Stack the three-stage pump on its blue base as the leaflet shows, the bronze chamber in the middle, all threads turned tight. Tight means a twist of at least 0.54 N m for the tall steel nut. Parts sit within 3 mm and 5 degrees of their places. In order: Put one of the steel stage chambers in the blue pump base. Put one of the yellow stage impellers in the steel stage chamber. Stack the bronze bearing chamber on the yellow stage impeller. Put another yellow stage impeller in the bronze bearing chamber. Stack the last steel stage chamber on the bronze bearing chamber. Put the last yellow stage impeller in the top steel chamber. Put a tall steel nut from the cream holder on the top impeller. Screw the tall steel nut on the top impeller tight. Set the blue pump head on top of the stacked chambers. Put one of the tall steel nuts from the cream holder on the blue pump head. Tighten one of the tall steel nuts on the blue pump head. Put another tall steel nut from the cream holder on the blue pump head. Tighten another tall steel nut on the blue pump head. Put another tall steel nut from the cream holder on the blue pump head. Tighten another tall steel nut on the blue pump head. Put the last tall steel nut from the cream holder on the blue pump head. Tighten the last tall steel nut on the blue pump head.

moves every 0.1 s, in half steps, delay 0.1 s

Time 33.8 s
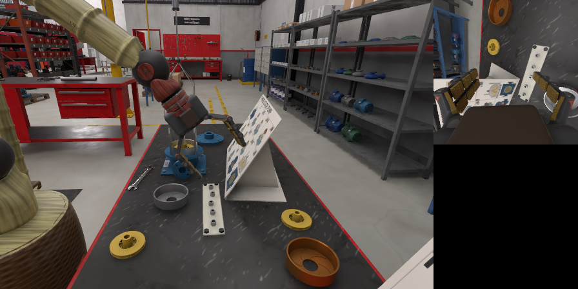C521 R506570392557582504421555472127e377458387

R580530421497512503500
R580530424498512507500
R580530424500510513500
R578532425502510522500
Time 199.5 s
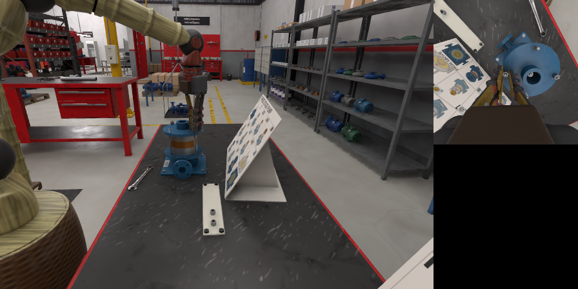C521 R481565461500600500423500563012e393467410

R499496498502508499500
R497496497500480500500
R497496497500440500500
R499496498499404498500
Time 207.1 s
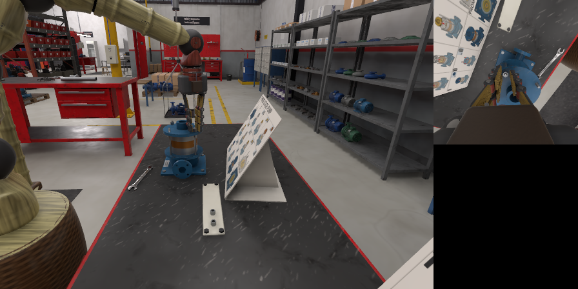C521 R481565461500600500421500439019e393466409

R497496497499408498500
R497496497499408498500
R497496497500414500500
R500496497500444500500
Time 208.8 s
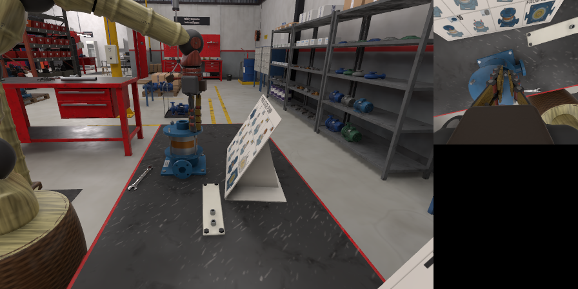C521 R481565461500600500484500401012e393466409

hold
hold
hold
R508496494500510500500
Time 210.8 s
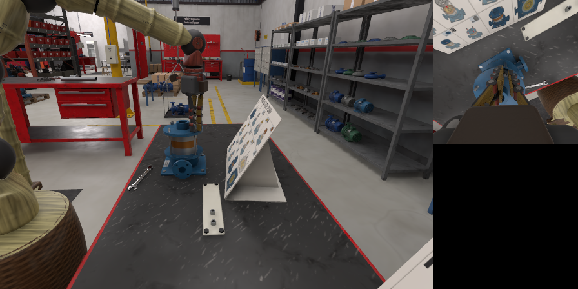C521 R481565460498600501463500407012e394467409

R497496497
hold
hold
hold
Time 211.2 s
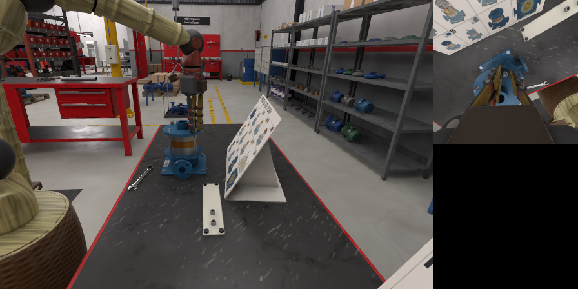C521 R481565460500600501462500408022e393467409

hold
hold
R499496498
R499492498
R497478497
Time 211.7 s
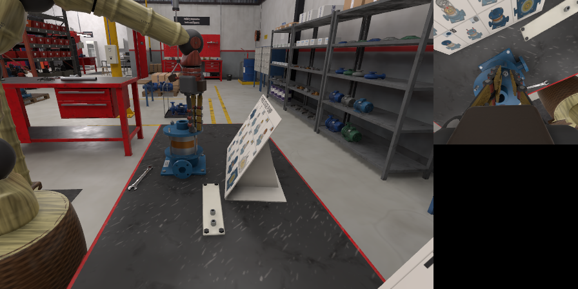C521 R480565461500600500462500408022e393466409

R498460491500498497503
R506448469505486488500
R514446442508470478500
R521462418508454465500
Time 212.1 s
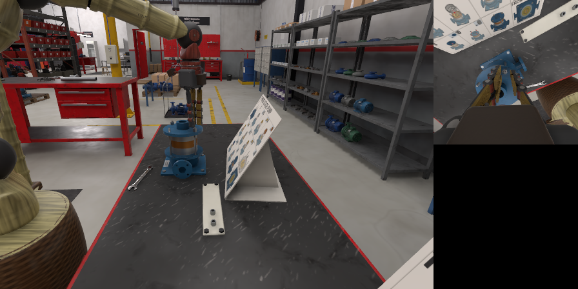C521 R481559459503600502466503406022e389464407

R523484408504442455500
R525506404497438449500
R528520405488438448500
R526536406479444455500
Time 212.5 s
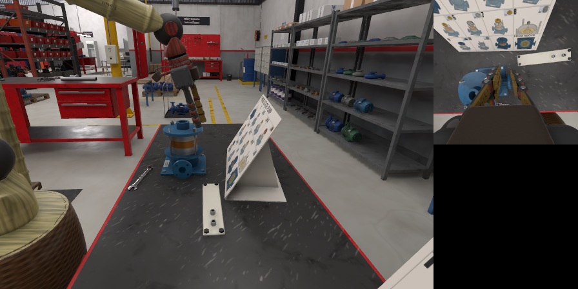C521 R487555441530595512506511401025e373460394

R525544407473450468500
R523554408470456483500
R522558410468460495500
R520564411465458511500
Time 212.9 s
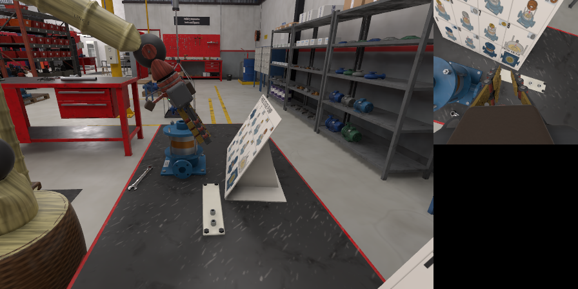C521 R492564422547587514544491410025e367460390

R520564414464454522500
R520568414467452529500
R516570419473452533500
R513574430481456536500
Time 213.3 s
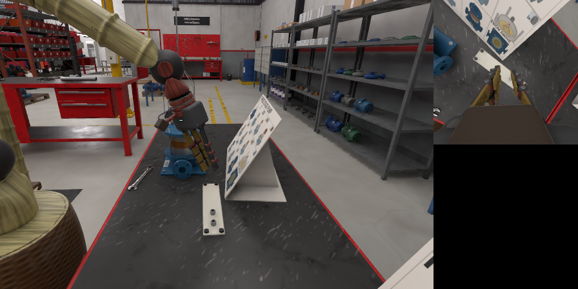C521 R497578404532595506572480434025e383463390

R508574447488462539500
R503562469491478533500
R500542487495492522500
R497518497499500511500
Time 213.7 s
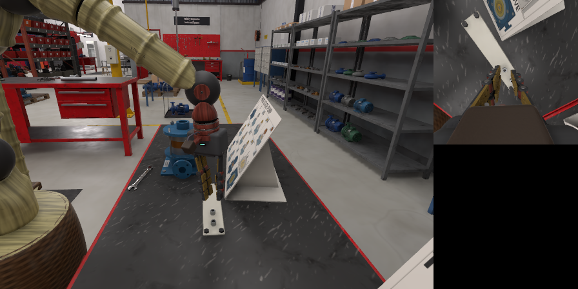C521 R499593393505600501590496457025e404471389

hold
hold
hold
hold
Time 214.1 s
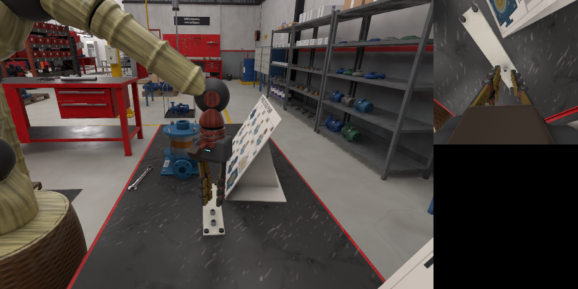C521 R499596392500600501590500457025e408473389

hold
R500498500
R498498501
hold
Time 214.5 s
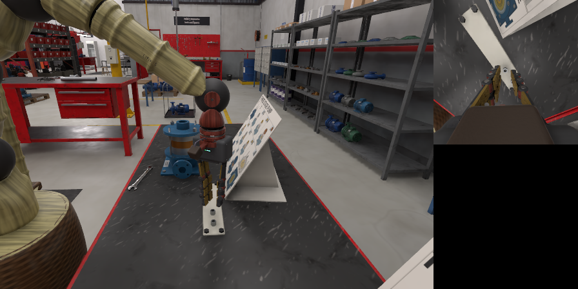C521 R499596393500600501590500457025e408473389

hold
hold
R497508497
R496520495
R495526497
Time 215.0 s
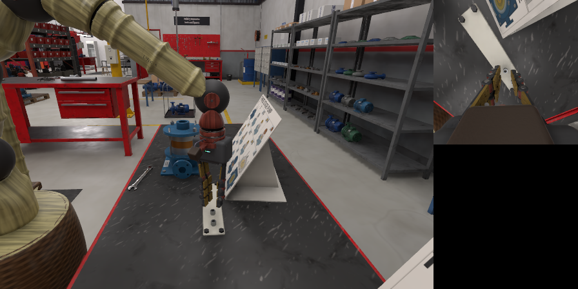C521 R499597393500600501590500457025e408474389

R497524497500500500484
R496520498
R497518500
hold
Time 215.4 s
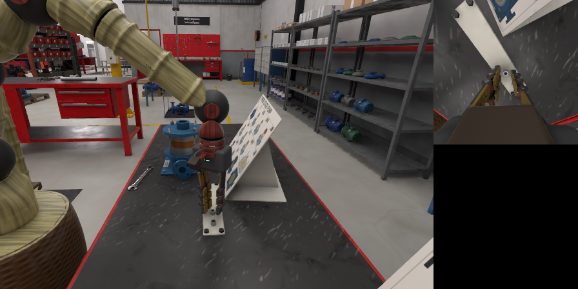C521 R499603392500600501590501457025e411475389

R499502498
hold
hold
hold
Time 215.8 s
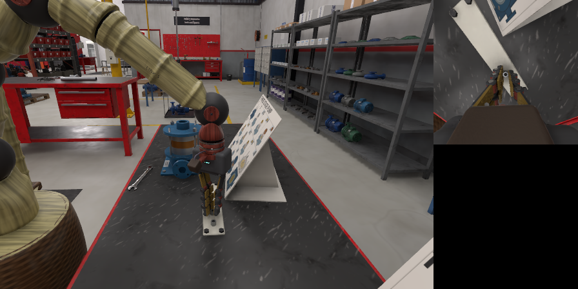C521 R499604392500600501590500457012e411476389

R497496500500500500497
R497496500500500500497
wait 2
R497476500
R497452503
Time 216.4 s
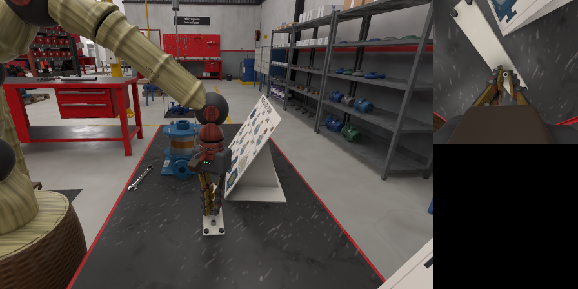C521 R499604392500600501590501457011e411476389

R490424513499490498500
R479410528500476500500
R468404547500450500500
R458414563500426500500
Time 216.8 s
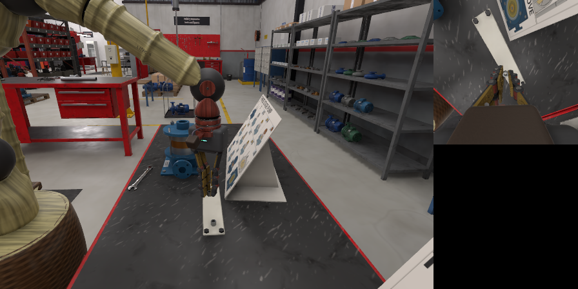C521 R496588396501600501595500469011e404471390

R452424573498412501500
R450430577498412501500
R448432579500418500500
R447432580501422502500
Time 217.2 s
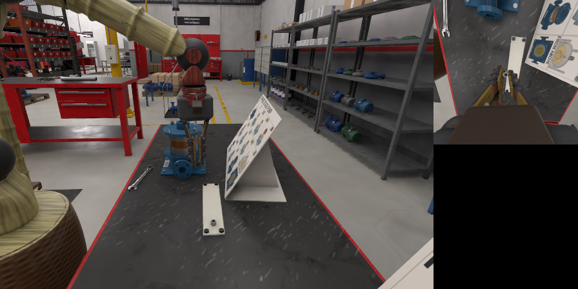C521 R486572412501600500596499529011e391465393

R445434581501424502500
R446440583501422502500
R443448585501414502500
R443454588501408502500
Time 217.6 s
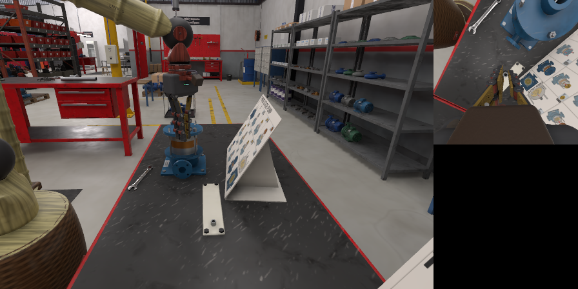C521 R473559431501600500559500581011e378460396

R442468587500402500500
R445482584500400500500
R445494584501408502500
R448502579501420502500
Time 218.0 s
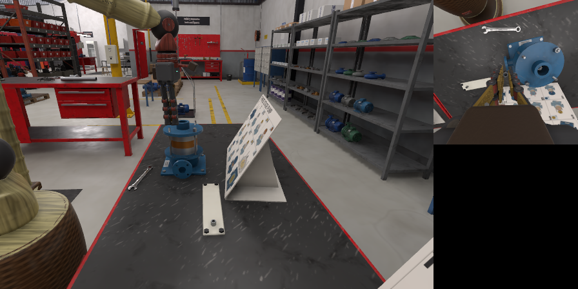C521 R463554447501600500501500600011e374459397

R462514557501446502500
R479522531501470502500
R490516510
hold
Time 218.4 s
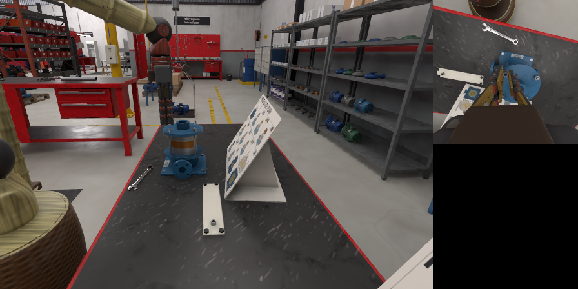C521 R456558458500600500467500594011e373459400

hold
hold
R499498498
hold
R500500500500498500500
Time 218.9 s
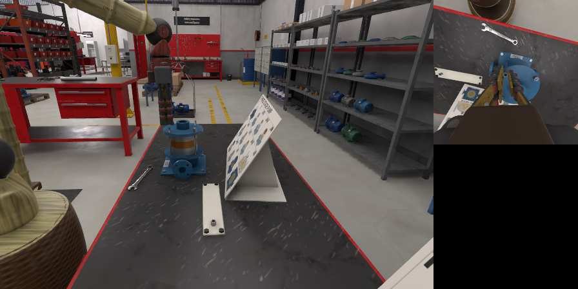C521 R456558458500600500467500594011e373460400

R503502500
R504506502
R504506502
R504506502
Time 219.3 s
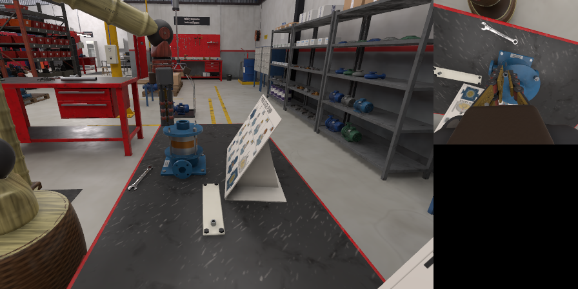C521 R457559458500600500466500594011e374460401

R504504502
R501506502
R500506500
R499508498
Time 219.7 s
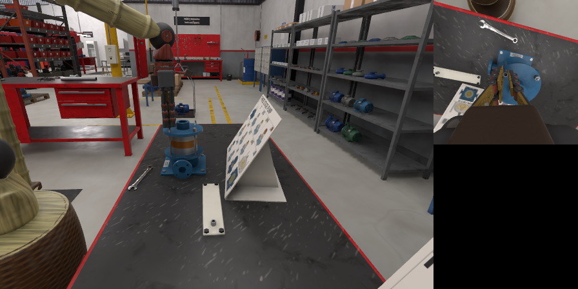C521 R458561459500600500466500594011e376460402

R497506497
R497506497
R499506498
R499506498
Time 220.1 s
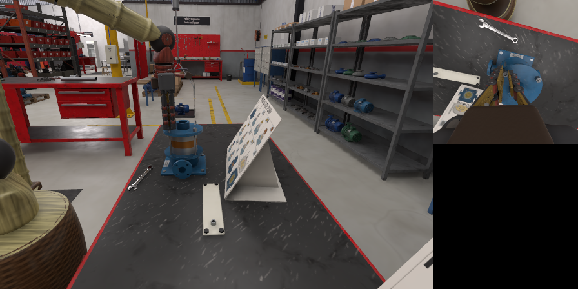C521 R458563459500600500466500594011e376461402

R499506498
R499508498
R499496498
hold
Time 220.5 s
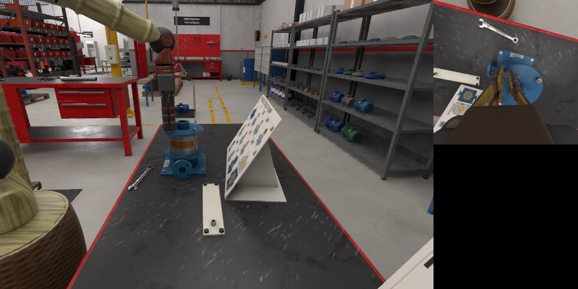C521 R458564459500600500466500594011e376461402

hold
hold
hold
hold
R500498497502550499500
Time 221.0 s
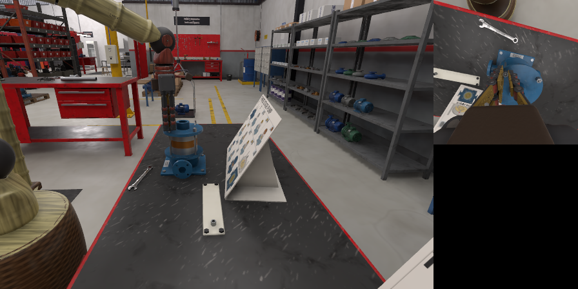C521 R458564459500600500466500594011e376461402

R500498497502598499500
R502498496503618500500
R502498496501620502500
R499498496501620502500
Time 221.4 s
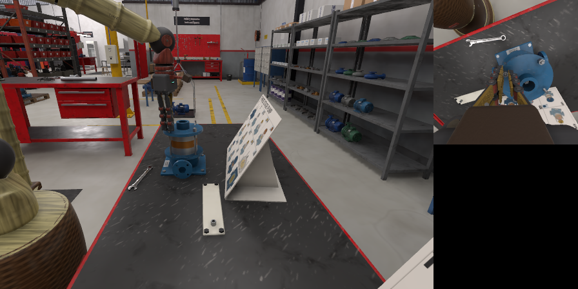C521 R458564459500600501532499595011e376461402

R499498496500620500500
R499498496502620499500
R499498496503620500500
R499498496503620500500
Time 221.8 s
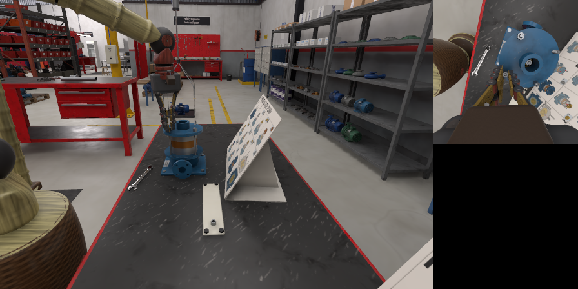C521 R458564459500600500593499536011e376461402

R497498497501620502500
R497498497501620502500
R497498497501620502500
R497498497501620502500
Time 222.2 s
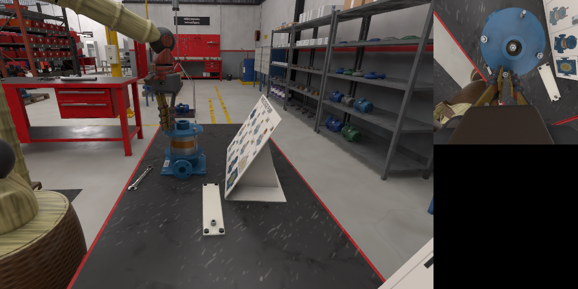C521 R458564459500600500588500452011e376461402

R497498497501620502500
R496498498503620500500
R496498498503620500500
R497498500503620500500
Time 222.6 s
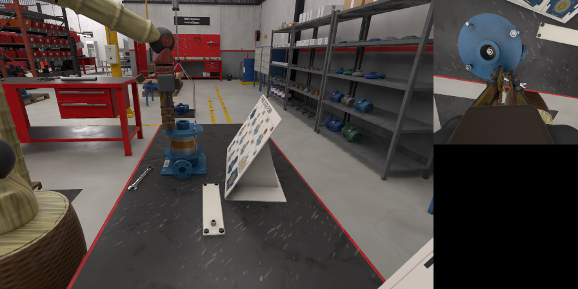C521 R458564459501600500519500402011e376461402

R497498500501620502500
R497498500503620500500
R499498498503620500500
R499498498503620500500
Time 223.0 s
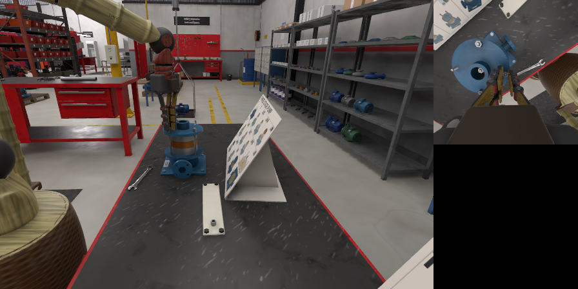C521 R458564459501600500437500423011e376461402

R500498500503620500500
R500498500503620500500
R500498500503620500500
R500498500503620500500
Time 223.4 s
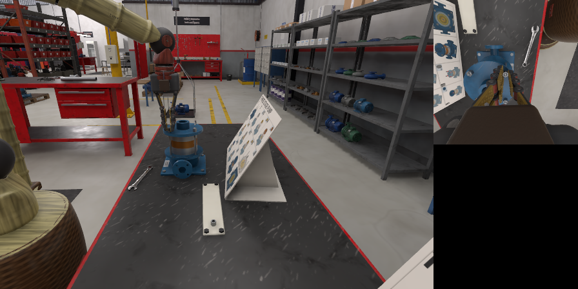C521 R458564459500600499401500510011e377461402

R502498499503614500509
R502498499503580500500
R502498499502542499500
R502498499502508499500
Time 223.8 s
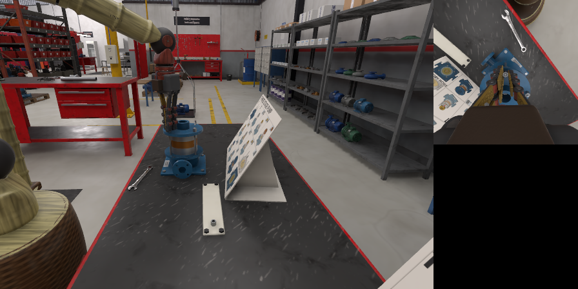C521 R458564459500600500423500564011e377461402

R500500497502480499500
R499498498502438499500
R496496498499404498500
R496494498499386498500
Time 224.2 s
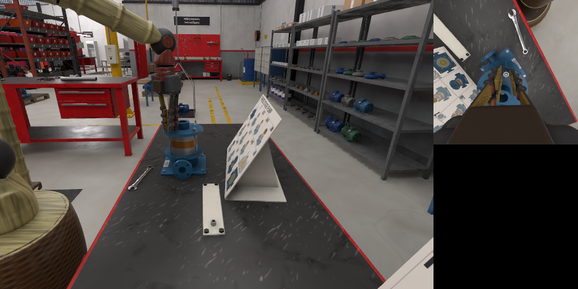C521 R458565459500600501408500540020e377461402

R496496498499384498500
R497496497499384498500
R497498497499382498500
R497498497500382500500
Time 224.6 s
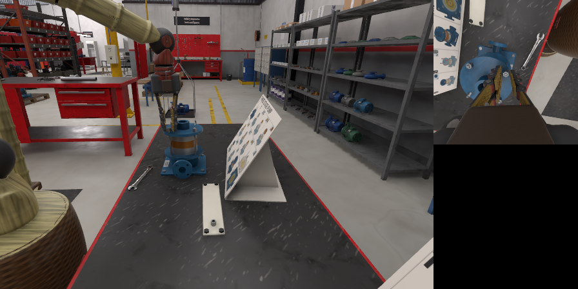C521 R458565459501600500409501458020e376461402

R497496497498384501500
R499496496497384500500
R497496497499382498500
R497498497499382498500
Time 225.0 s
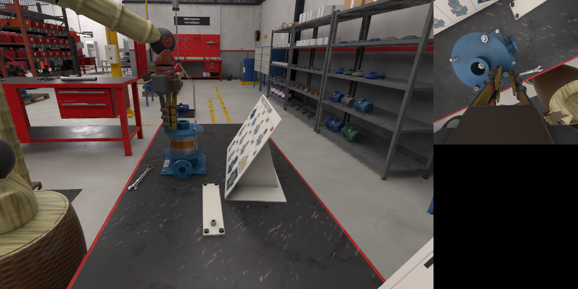C521 R458565459500600500473500404020e376461402

R499496496499384498500
R499498496500384500500
R499496498500384500500
R499496498499384498500
